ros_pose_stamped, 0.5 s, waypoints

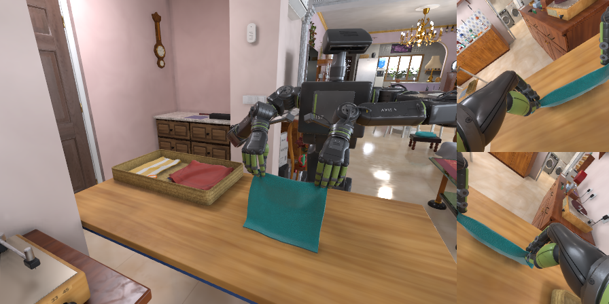R 544 -168 996, 5 13 -99, 100 3 5, 1, tips 16 34 125, 22 50 126, 4 50 126, -13 47 122, -27 49 110. L 546 16 999, 5 -14 -99, -100 1 -5, 0, tips 16 -35 125, 22 -49 125, 4 -50 125, -13 -47 122, -28 -49 110. Base. Camera 1214 57 1295, -84 -44 -31, -46 89 -1
right_pose: {position: {x: 0.5438, y: -0.1677, z: 0.9956}, orientation: {x: -0.695, y: -0.715, z: -0.064, w: 0.029}}
right_gripper: {position: 0.0014}
right_thumb: {thumb_x: 0.0160, thumb_y: 0.0336, thumb_z: 0.1254}
right_index: {index_x: 0.0218, index_y: 0.0499, index_z: 0.1255}
right_middle: {middle_x: 0.0045, middle_y: 0.0501, middle_z: 0.1258}
right_ring: {ring_x: -0.0128, ring_y: 0.0472, ring_z: 0.1216}
right_little: {little_x: -0.0274, little_y: 0.0491, little_z: 0.1096}
left_pose: {position: {x: 0.5458, y: 0.0156, z: 0.9990}, orientation: {x: 0.701, y: -0.709, z: 0.065, w: 0.030}}
left_gripper: {position: 0.0000}
left_thumb: {thumb_x: 0.0159, thumb_y: -0.0349, thumb_z: 0.1252}
left_index: {index_x: 0.0215, index_y: -0.0491, index_z: 0.1252}
left_middle: {middle_x: 0.0039, middle_y: -0.0496, middle_z: 0.1247}
left_ring: {ring_x: -0.0129, ring_y: -0.0469, ring_z: 0.1217}
left_little: {little_x: -0.0280, little_y: -0.0487, little_z: 0.1096}
base: {forward: 0.0000, left: 0.0000, turn_left: 0.000}

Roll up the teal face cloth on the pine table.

right_pose: {position: {x: 0.5138, y: -0.1190, z: 1.0327}, orientation: {x: -0.695, y: -0.716, z: -0.062, w: 0.032}}
right_gripper: {position: 0.0000}
right_thumb: {thumb_x: 0.0166, thumb_y: 0.0528, thumb_z: 0.1192}
right_index: {index_x: 0.0203, index_y: 0.0405, index_z: 0.1219}
right_middle: {middle_x: 0.0048, middle_y: 0.0441, middle_z: 0.1228}
right_ring: {ring_x: -0.0126, ring_y: 0.0469, ring_z: 0.1211}
right_little: {little_x: -0.0274, little_y: 0.0494, little_z: 0.1096}
left_pose: {position: {x: 0.5162, y: 0.0637, z: 1.0365}, orientation: {x: 0.701, y: -0.710, z: 0.062, w: 0.032}}
left_thumb: {thumb_x: 0.0169, thumb_y: -0.0546, thumb_z: 0.1183}
left_index: {index_x: 0.0203, index_y: -0.0408, index_z: 0.1220}
left_middle: {middle_x: 0.0045, middle_y: -0.0468, middle_z: 0.1234}
left_ring: {ring_x: -0.0128, ring_y: -0.0468, ring_z: 0.1217}
left_little: {little_x: -0.0279, little_y: -0.0487, little_z: 0.1096}
base: {forward: 0.0000, left: -0.0001, turn_left: 0.000}
